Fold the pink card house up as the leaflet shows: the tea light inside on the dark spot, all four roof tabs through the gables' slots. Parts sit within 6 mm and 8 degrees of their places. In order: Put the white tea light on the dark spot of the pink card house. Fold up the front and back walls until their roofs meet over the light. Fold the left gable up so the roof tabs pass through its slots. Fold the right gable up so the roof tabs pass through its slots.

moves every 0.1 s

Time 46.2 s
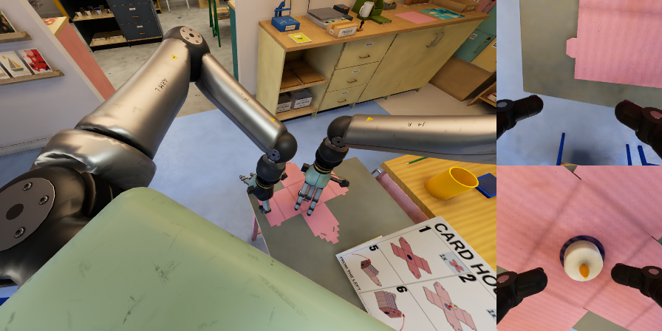C557 R560653324497600494457494410053t500464633i523597634m500534635r477597634e598540279 L509657314489599503540507409057t500538636i523401632m500463637r477398629e466544346

R548491507498501499500t500496504r500507495e512492491 L497506501
R555497508497501499500r500503497e515505491 L497506501
R556502508497501499500i500504496r500502498e514516493 L497505500
R555506508497501498500r500503497e508518497 L498504500
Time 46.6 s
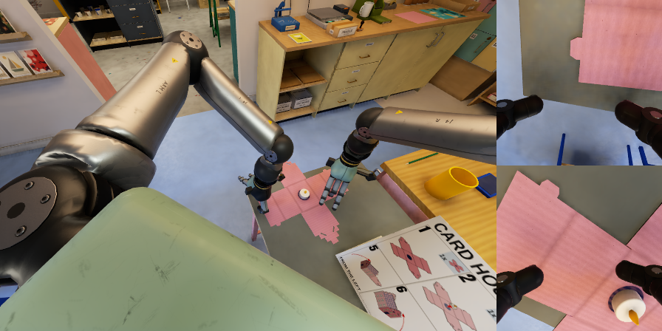C557 R583653328498599490456490411058t500461636i523598633m500537637r477600632e603540275 L507660315489599503540507409057t500538636i523401632m500463637r477398629e465546347

R545511508r500503497e502521501 L499504499
R535515508499500499500i500506494r500504496e498526503 L499504499
R520517505i500507494 L499504499
R509517502 L498504499
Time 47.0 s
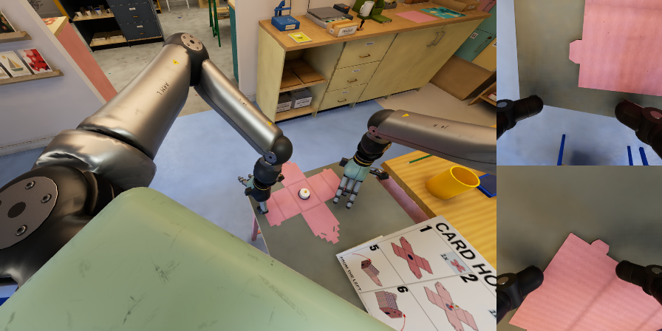C557 R597659331499599488456489411058t500462636i523600631m500537637r477600632e604548275 L507661315489599503540507409057t500538636i523401632m500463637r477398629e465547347

R502509501i500504496
Ri500501499
Rt500499501
hold
R499500498 L501500500
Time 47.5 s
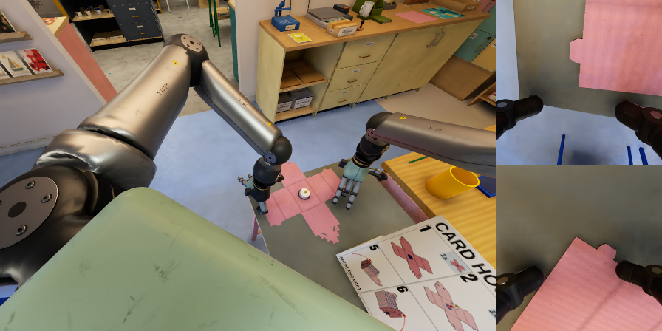C557 R597660332500599488456489411057t500462635i523603629m500537637r477600632e604550276 L507661315489599503540507409057t500538635i523401632m500463637r477398629e465547347

R495500497t500498501 L503500502
R492500497 L506500503
R492500497 L506500503
R494500497t500499501 L505500502
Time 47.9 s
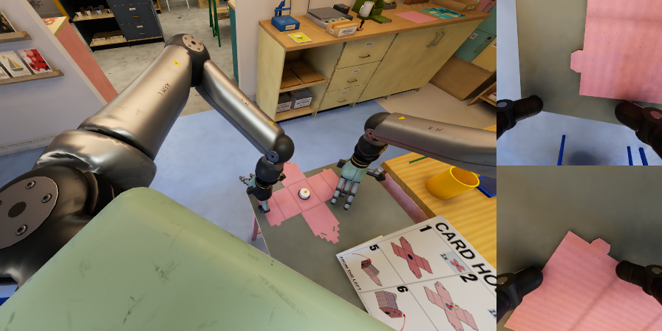C557 R595660331500599489455490411058t500461635i523603629m500537637r477600632e604550276 L508661316489599502540507409057t500538635i523401632m500463637r477398629e466547347

R496500497
hold
Lt500501501
Rt500502500
R497500499t500503500 L502499501501499499500
